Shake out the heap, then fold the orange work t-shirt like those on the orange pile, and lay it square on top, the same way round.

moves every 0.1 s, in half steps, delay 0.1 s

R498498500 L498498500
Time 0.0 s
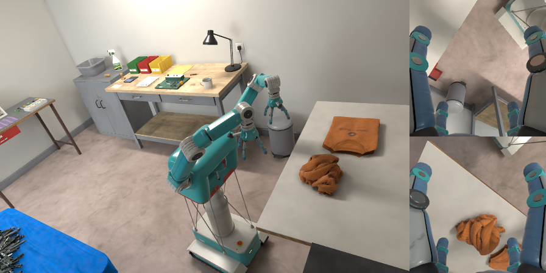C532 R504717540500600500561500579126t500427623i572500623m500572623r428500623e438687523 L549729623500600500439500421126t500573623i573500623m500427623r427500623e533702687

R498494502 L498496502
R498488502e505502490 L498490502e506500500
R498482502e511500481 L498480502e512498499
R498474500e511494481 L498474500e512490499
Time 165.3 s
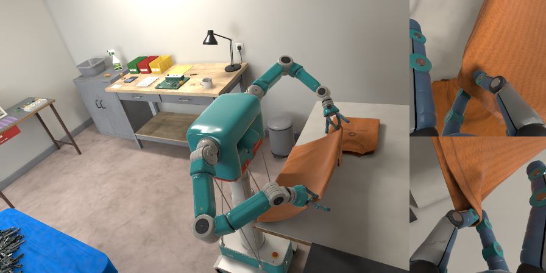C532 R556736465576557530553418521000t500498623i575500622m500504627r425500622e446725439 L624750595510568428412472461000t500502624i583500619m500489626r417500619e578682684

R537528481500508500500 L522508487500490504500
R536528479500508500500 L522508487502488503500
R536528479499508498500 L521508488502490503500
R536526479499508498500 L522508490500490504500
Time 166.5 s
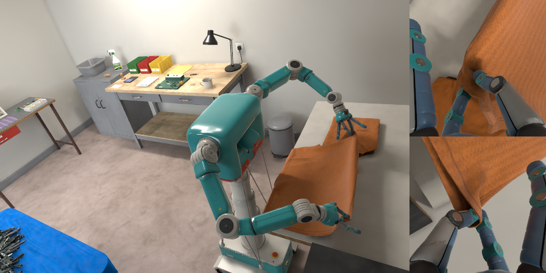C532 R581756451580558518556418513000t500498623i575500622m500504627r425500622e467734446 L640757586518572433426464442000t500501624i583500619m500489626r417500619e588687672

R536528479500508500500 L521506488500490504500
R537528481500508500500 L521508488500490504500
R537526481499508498500 L521508488502490503500
R536528479500508500500 L521508488502490503500
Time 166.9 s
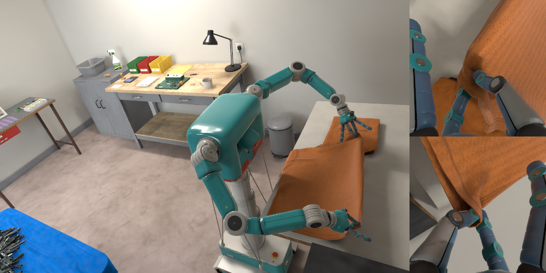C532 R591764446581558514557418510000t500498623i575500622m500504627r425500622e477736450 L645759583521573435433463436000t500501624i583500619m500489626r417500619e592688666

R533526481500506500500 L519506489500490504500
R519514489500504500500 L512502493
R505502497 L504498500500498500500
hold
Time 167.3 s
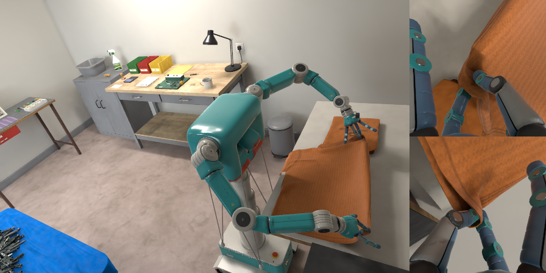C532 R597768443581558511557418507000t500498623i575500622m500504627r425500622e482736453 L649761581522574437437461433000t500501624i583500619m500489626r417500619e593689663

L497496502
hold
E500507
E500528
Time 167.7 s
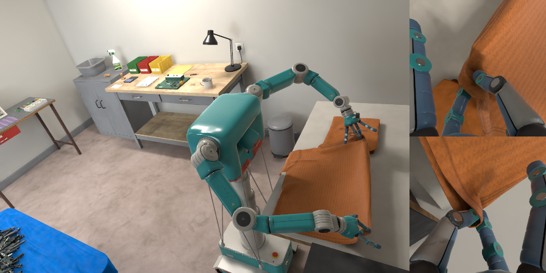C532 R597768443581558511557418507000t500498623i575500622m500504627r425500622e482736453 L649761581523574437437462433000t500501624i583500619m500489626r417500619e593689663

E500556
E500574
E500571
E500547
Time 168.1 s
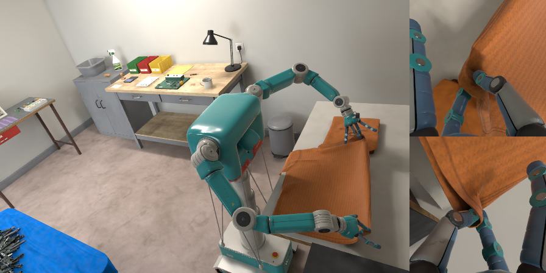C532 R597768443581558511557418507000t500498623i575500622m500504627r425500622e482736453 L649761581523574437437462433000t500501624i583500619m500489626r417500619e593689663

hold
hold
hold
hold
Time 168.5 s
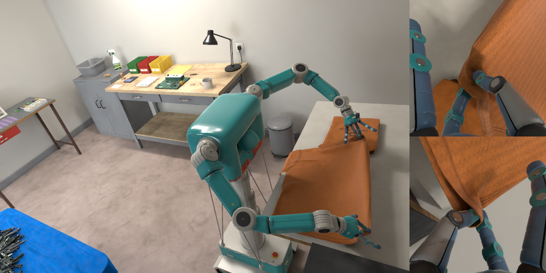C532 R597768443581558511557418507000t500498623i575500622m500504627r425500622e482736453 L649761581523574437437462433000t500501624i583500619m500489626r417500619e593689663

hold
hold
hold
hold
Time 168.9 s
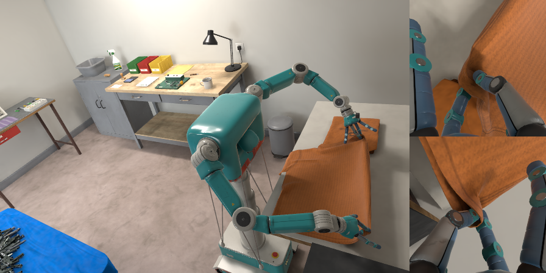C532 R597768443581558511557418507000t500498623i575500622m500504627r425500622e482736453 L649761581523574437437462433000t500501624i583500619m500489626r417500619e593689663

hold
hold
hold
hold
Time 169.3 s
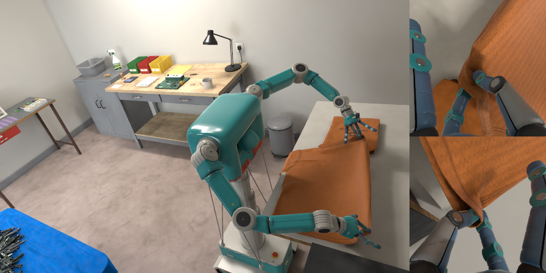C532 R597768443581558511557418507000t500498623i575500622m500504627r425500622e482736453 L649761581523574437437462433000t500501624i583500619m500489626r417500619e593689663

hold
hold
hold
hold
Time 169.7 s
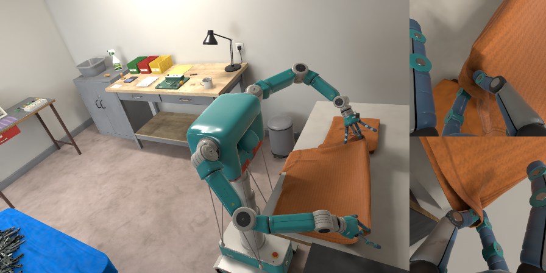C532 R597768443581558511557418507000t500498623i575500622m500504627r425500622e482736453 L649761581523574437437462433000t500501624i583500619m500489626r417500619e593689663

hold
hold
hold
R483496510498496504500 L491500505505500501500
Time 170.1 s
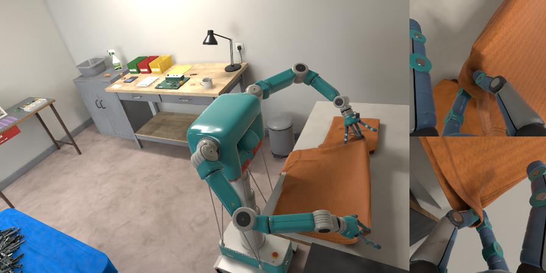C532 R597768443581558511557418507000t500498623i575500622m500504627r425500622e482736453 L649761581523574437437462433000t500501624i583500619m500489626r417500619e593689663

R467496519498492508500 L484504509508500502500
R459498521499492510500 L481504511509500504500
R462498522498492508500 L479504512509502504500e499482498
R464498521496490509500 L481506511509502504500e500480496
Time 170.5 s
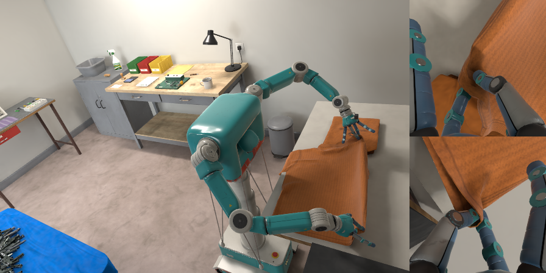C532 R590769447577562514561422511000t500498623i575500622m500504627r425500622e476736450 L646762583521578441437464431000t500501624i583500619m500489626r417500619e593686663

R465500520497490511500 L483508510508502502500
R467500519499490510500 L484508509510502501500
R467500519499490510500 L484508509511500503500
R471502517497490511500 L485508506509500504500
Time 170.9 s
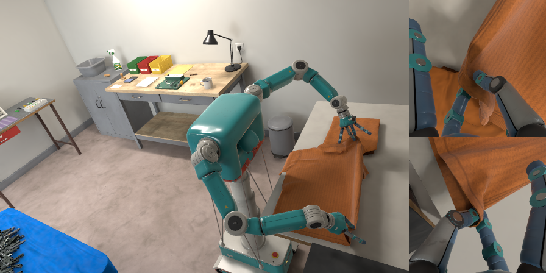C532 R583769451571568518566427517000t500498623i575500622m500504627r425500622e472735448 L642765585519582447437468429000t500501624i583500619m500489626r417500619e594683661

R472502516497490511500 L485510506509502504500
R475502517498490508500 L486512508509502504500
R476502514498490508500 L488510507509502504500
R478504510496492509500 L489510504509502504500
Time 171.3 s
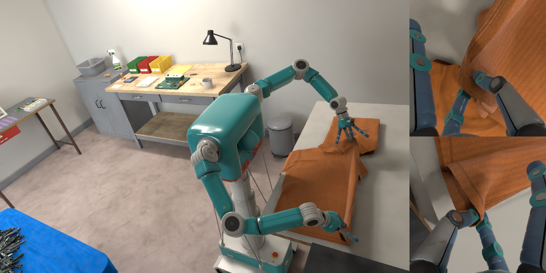C532 R577771454565573522569432524000t500498623i575500622m500504627r425500622e470734446 L639768587516587452437471427000t500501624i583500619m500489626r417500619e594683660

R479506512494492510500 L490512506511502503500t500469472
R482510513494490510500 L491512505511502503500
R481512511496490509500 L490514503508502502500
R482516508496490509500 L489516504508502502500
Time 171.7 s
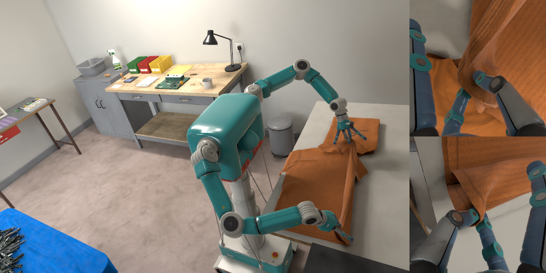C532 R573773457558578523572438531000t500498623i575500622m500504627r425500622e469733446 L638771588513590459437475427000t500501624i583500619m500489626r417500619e595683657

R481520511495490512500 L489516504511502503500
R483522510494492510500 L492514502511504503500
R483526507496492509500 L492516502511504503500
R486528508496490509500 L492518502508502502500
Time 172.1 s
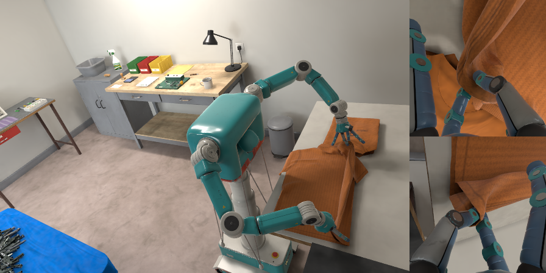C532 R569778459550583524574445538000t500498623i575500622m500504627r425500622e469733446 L636775588510593465436480426000t500501624i583500619m500489626r417500619e596683654

R488528507494490510500 L493518500508502502500
R490530506494490510500 L494518501509502504500
R491528505496492509500 L494518501508502502500
R494516501497496506500 L496510500505500501500
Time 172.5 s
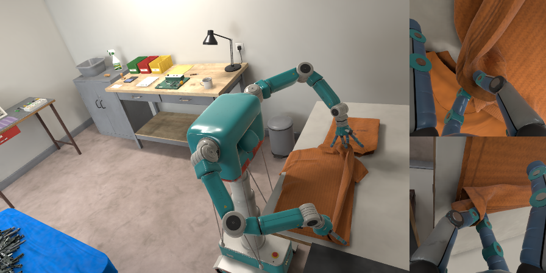C532 R567785460543587524575451544000t500498623i575500622m500504627r425500622e471734447 L635779589508595471435483426000t500501624i583500619m500489626r417500619e597685651

R497504502499498503500 L497502502503500501500
hold
R498496501
hold
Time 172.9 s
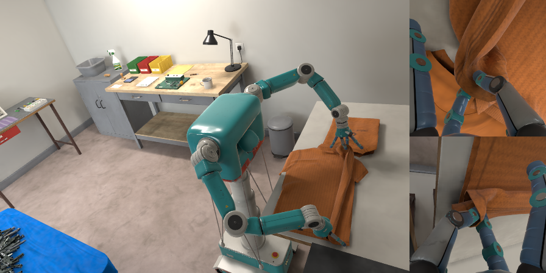C532 R566787460540588525575453546000t500498623i575500622m500504627r425500622e472734447 L634781589507596473435484426000t500501624i583500619m500489626r417500619e598685649

hold
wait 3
R490490506 L489492504
R481486511 L480488509
R478484513 L477488511
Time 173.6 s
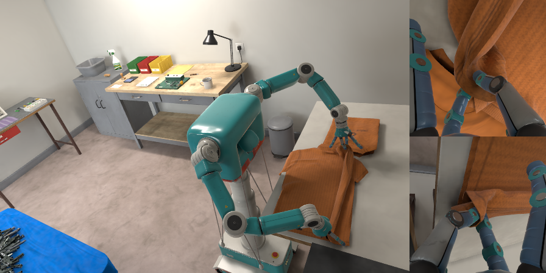C532 R564786461540588525575453546000t500498623i575500622m500504627r425500622e470734447 L632780590507596473435484426000t500501624i583500619m500489626r417500619e597684651

R478486513 L479488512
R479488512 L479492512
R479490512 L479492512
R479492512 L478492510
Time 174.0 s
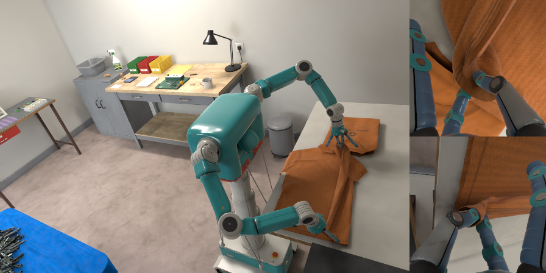C532 R560784464540588525575453546000t500498623i575500622m500504627r425500622e466734445 L628779592507596473435484426000t500501624i583500619m500489626r417500619e596681654

R478494510 L478494510
R480496509 L478498510
R481498511 L480498509
R481500511 L480500509e498492504
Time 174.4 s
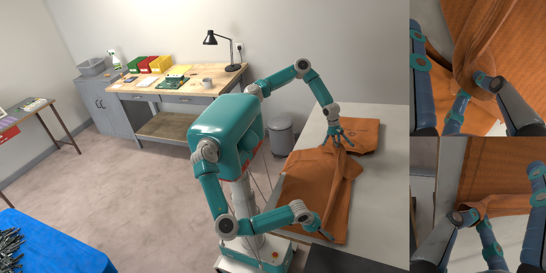C532 R556784466540588525575453546000t500498623i575500622m500504627r425500622e462734444 L624779594507596473435484426000t500501624i583500619m500489626r417500619e595680656

R481502511 L480502509e498492504
R478504510 L481502511e498494504
R478506510 L478504510
R481506511 L480506509
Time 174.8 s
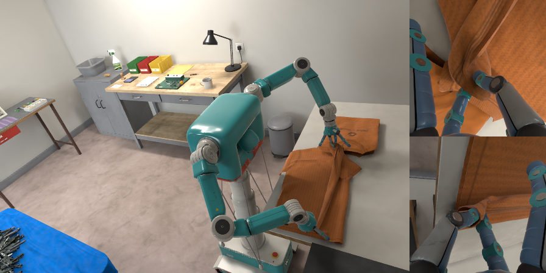C532 R552785468540588525575453546000t500498623i575500622m500504627r425500622e458735444 L619780596507596473435484426000t500501624i583500619m500489626r417500619e594678657

R480510509 L480508509
R482512508 L480510509
R482512508 L481510507
R487508505 L487506505
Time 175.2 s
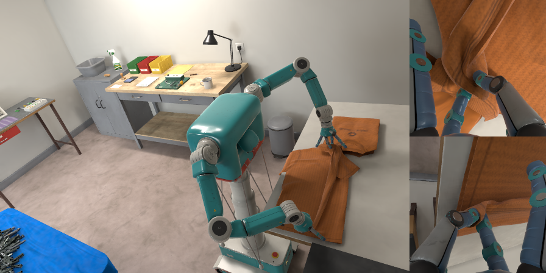C532 R548788470540588525575453546000t500498623i575500622m500504627r425500622e455736445 L616782598507596473435484426000t500501624i583500619m500489626r417500619e594679658

hold
hold
L500496500
hold
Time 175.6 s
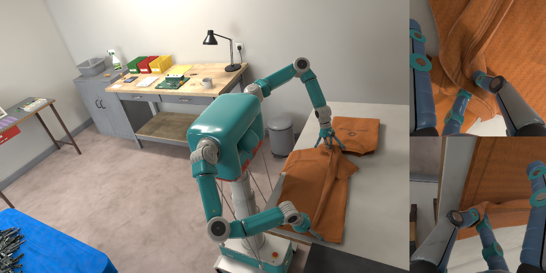C532 R547788470540588525575453546000t500498623i575500622m500504627r425500622e454736445 L615783598507596473435484426000t500501624i583500619m500489626r417500619e594679658

hold
L500498500
hold
L500498500
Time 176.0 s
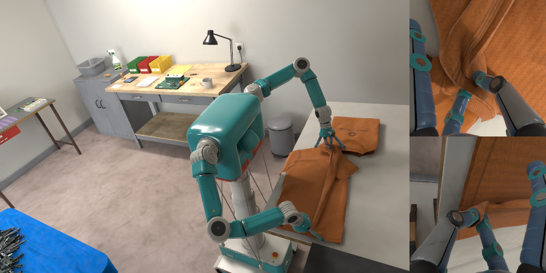C532 R547788470540588525575453546000t500498623i575500622m500504627r425500622e454736445 L615783598507596473435484426000t500501624i583500619m500489626r417500619e594679658

hold
hold
hold
hold
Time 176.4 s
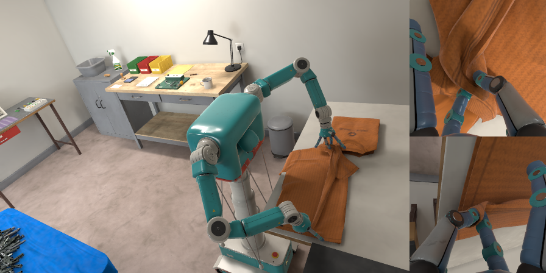C532 R547788470540588525575453546000t500498623i575500622m500504627r425500622e454736445 L615783598507596473435484426000t500501624i583500619m500489626r417500619e594679658

hold
hold
hold
hold
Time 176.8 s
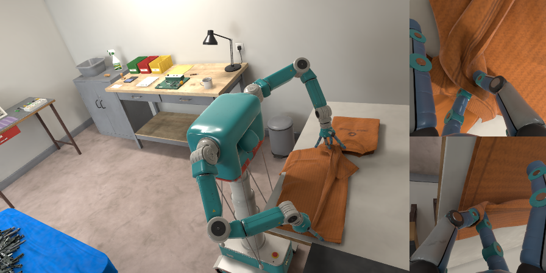C532 R547788470540588525575453546000t500498623i575500622m500504627r425500622e454736445 L615783598507596473435484426000t500501624i583500619m500489626r417500619e594679658

hold
hold
hold
hold
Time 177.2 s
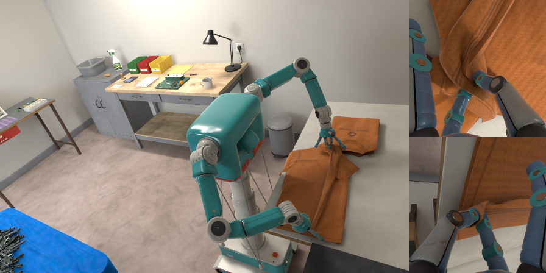C532 R547788470540588525575453546000t500498623i575500622m500504627r425500622e454736445 L615783598507596473435484426000t500501624i583500619m500489626r417500619e594679658

hold
Lt500470473i503500498m500544457r498500498
Lt500483485i506500496m500531474r496500497
Lt500506496m500503492r490500493
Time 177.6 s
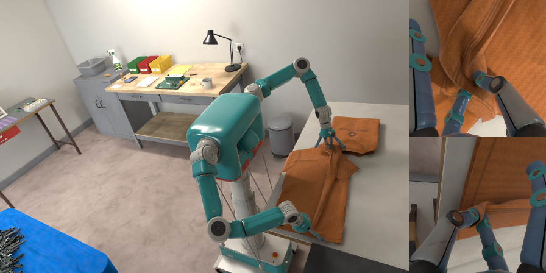C532 R547788470540588525575453546000t500498623i575500622m500504627r425500622e454736445 L615783598507596473435484426000t500502624i584500618m500489626r418500619e594679658

Lt500527500i510500492m500482497r490500493
Lt500526501i507500495m500478499
Lt500524501r497500497
Lt500509500m500490501r497500497
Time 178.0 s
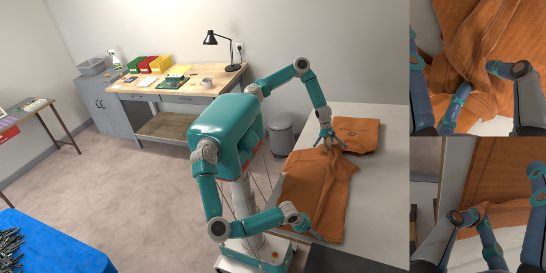C532 R547788470540588525575453546000t500498623i575500622m500504627r425500622e454736445 L615783598507596473435484426042t500528623i592500612m500472623r409500613e594679658

Li504500496m500498500r495500495
hold
Li503500497
hold
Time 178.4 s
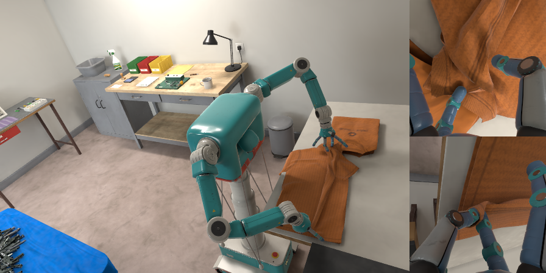C532 R547788470540588525575453546000t500498623i575500622m500504627r425500622e454736445 L615783598507596473435484426048t500531623i595500610m500469623r405500609e594679658

Lr499500500
hold
hold
L500492500
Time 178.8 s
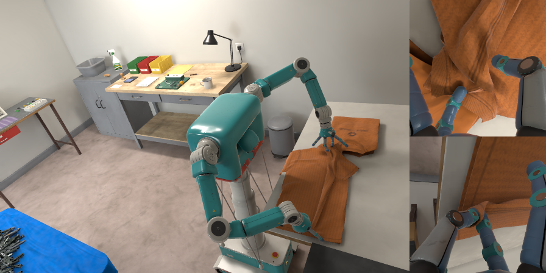C532 R547788470540588525575453546000t500498623i575500622m500504627r425500622e454736445 L615783598507596473435484426048t500531623i596500608m500469623r403500608e594679658

L502480499
L502464496
L506446494
L509436492
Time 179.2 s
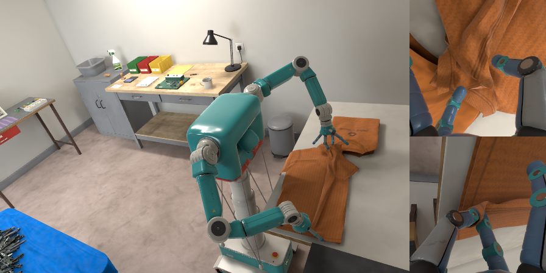C532 R547788470540588525575453546000t500498623i575500622m500504627r425500622e454736445 L616776597507596473435484426048t500531623i596500608m500469623r404500608e593676660

L508444490
L509458488500498500500
L508476486501486502500
L508492486503474505500e508490474
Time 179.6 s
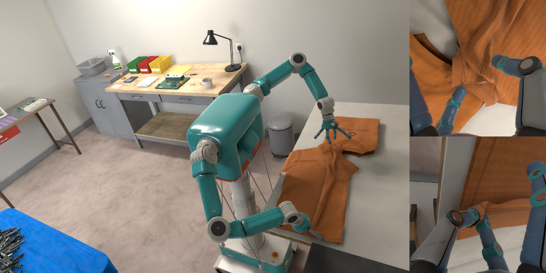C532 R547788470540588525575453546000t500498623i575500622m500504627r425500622e454736445 L618767594508596474438484423048t500531623i596500608m500469623r404500608e592672661

L509498483503470505500
L508498482503468505500
L508498482503466505500
L507498480503468505500
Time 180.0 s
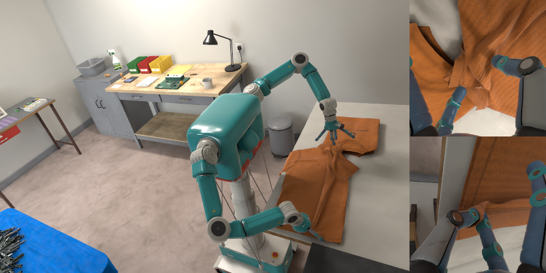C532 R547788470540588525575453546000t500498623i575500622m500504627r425500622e454736445 L620767590509597478459484410048t500531623i596500608m500469623r404500608e594671654

L506498478503468505500
L506498475503468505500
L505500474503468505500
L506500471501468506500
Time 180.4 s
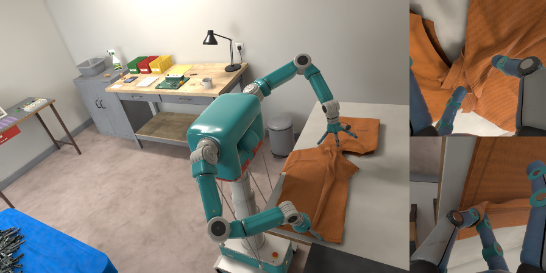C532 R547788470540588525575453546000t500498623i575500622m500504627r425500622e454736445 L622767586510598482480484403048t500531623i596500608m500469623r404500608e595671649

L506500471501468506500
L505500469503468505500
L506500466503468505500e507500452
L507500464503468505500
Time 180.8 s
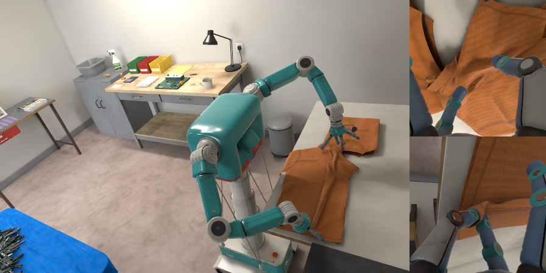C532 R547788470540588525575453546000t500498623i575500622m500504627r425500622e454736445 L624768578510599487508486401048t500531623i596500608m500469623r404500608e597672638

L507502464503470505500
L507502464503470505500
L507504464503468505500
L506504459503468505500
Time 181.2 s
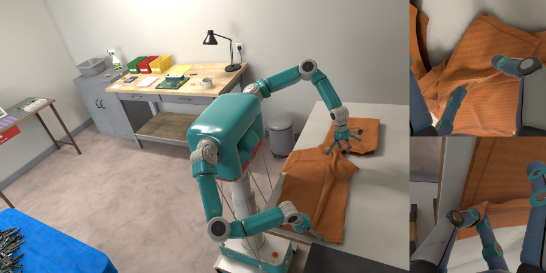C532 R547788470540588525575453546000t500498623i575500622m500504627r425500622e454736445 L625769571509599491528489405048t500531623i596500608m500469623r404500608e598673631

L505504458503468505500
L506504455502468503500
L507506457502468503500
L506506455503468505500
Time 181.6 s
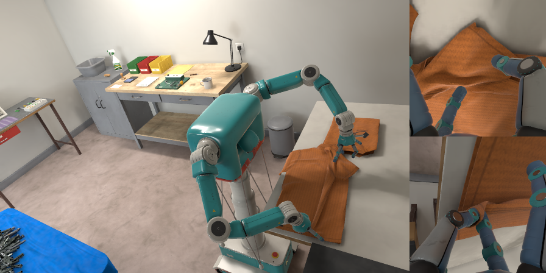C532 R547788470540588525575453546000t500498623i575500622m500504627r425500622e454736445 L627770561507600495554492416048t500531623i596500608m500469623r404500608e598678618

L507508452501468506500
L507508457501472506500
L504504475502484503500
hold
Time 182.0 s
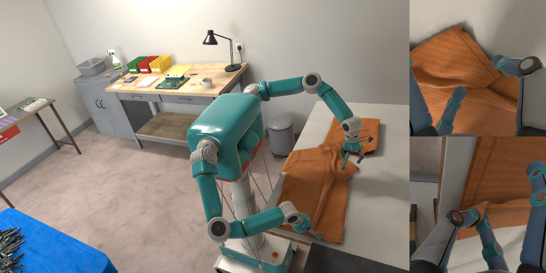C532 R547788470540588525575453546000t500498623i575500622m500504627r425500622e454736445 L629772552504600498569496428048t500531623i596500608m500469623r404500608e597683608

hold
hold
L507518508500502500500t500499500
L515538514501506502500t500494498i499500501m500508498r501500501
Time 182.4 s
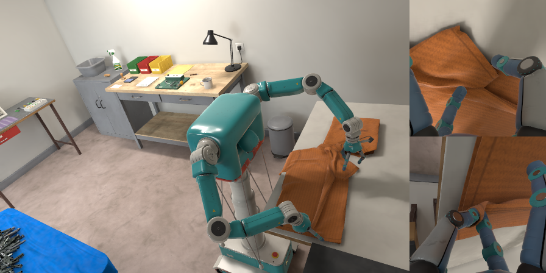C532 R547788470540588525575453546000t500498623i575500622m500504627r425500622e454736445 L630774552504600498569496428048t500531623i596500608m500469623r404500608e597685608

L519546517502508503500t500498500i501500500m500501500r501500500
L518540515501506502500t500494498i499500501m500508498r501500501
L513538514501506502500t500502501i501500500m500498501r499500499
L513534514501506502500
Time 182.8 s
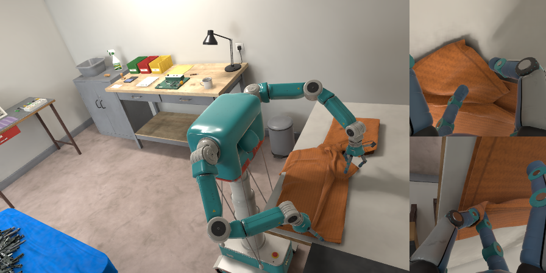C532 R547788470540588525575453546000t500498623i575500622m500504627r425500622e454736445 L634783556502600499565498424038t500526622i596500609m500475622r406500610e597694607

L511532510501508502500
L506528506501508502500
L501526506
L500524504
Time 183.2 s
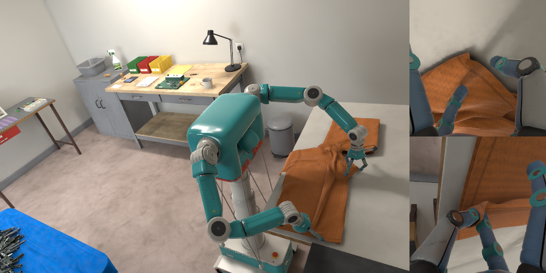C532 R547788470540588525575453546000t500498623i575500622m500504627r425500622e454736445 L635789557500600500561500421044t500529623i595500610m500472623r405500610e596700606

L500522504
L499516503
L498514504
L499512503
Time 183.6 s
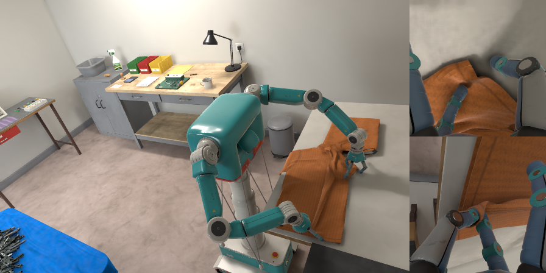C532 R547788470540588525575453546000t500498623i575500622m500504627r425500622e454736445 L636794558500600500561500421044t500529623i595500610m500472623r405500610e595704605

L498510501m500499501
L498512501
Lm500498502
L498514501500500500500m500498502
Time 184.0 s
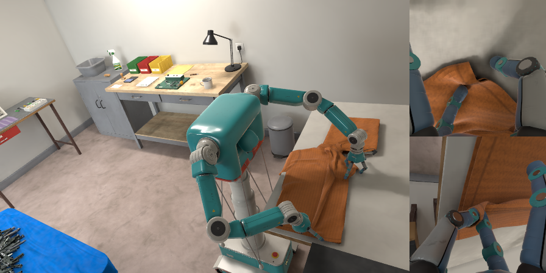C532 R547788470540588525575453546000t500498623i575500622m500504627r425500622e454736445 L636795558500600500561500421044t500529623i595500610m500472622r405500610e595705605

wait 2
Lm500498503
hold
Lm500497503
hold
Lm500497503
Lt500501500
hold
Lm500496503
hold
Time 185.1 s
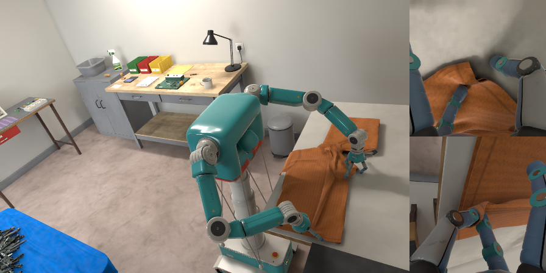C532 R547788470540588525575453546000t500498623i575500622m500504627r425500622e454736445 L636795558500600501561501421045t500530623i595500610m500471623r405500610e595706604

hold
Lm500496504
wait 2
Lm500495503
hold
Lt500497500m500502502
L498512501t500495500m500505500
L498510501m500501500
